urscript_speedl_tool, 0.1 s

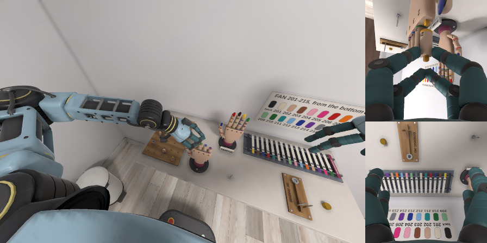R 430 301 160, 0 100 0, -94 0 33, 112, tips 19 -66 131, 19 66 131, -19 66 131, -19 -66 131. L 62 407 270, 71 70 8, -14 3 99, 11, tips 19 14 130, 19 -13 130, -19 -6 131, -19 4 131. Base. Camera 617, 0 75 66, 100 0 0

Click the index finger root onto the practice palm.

speedl(in_tool([0.000, 0.000, 0.000, 0.00, 0.00, 0.00]), a=5) # right
rq_move(0) # right
set_thumb([0.000, 0.000, 0.000]) # right
set_index([0.000, 0.000, 0.000]) # right
set_middle([0.000, 0.000, 0.000]) # right
set_ring([0.000, 0.000, 0.000]) # right
speedl(in_tool([0.016, -0.011, 0.022, -0.06, 0.16, -0.03]), a=5) # left
rq_move(255) # left
set_thumb([0.000, 0.000, 0.000]) # left
set_index([0.000, 0.000, 0.000]) # left
set_middle([0.000, 0.000, 0.000]) # left
set_ring([0.000, 0.000, 0.000]) # left
set_base([0.000, 0.000, 0.00])
